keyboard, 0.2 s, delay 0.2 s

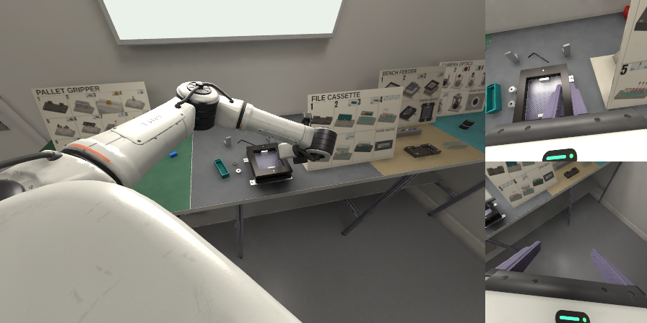R 416 190 -70, 30 83 47, 80 5 -59, 128. L 160 439 481, -12 74 66, 98 -1 19, 20. Base. Head 36 45. Camera 513, 0 71 71, 100 0 0

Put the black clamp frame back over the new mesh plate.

L> f4 w1 x20
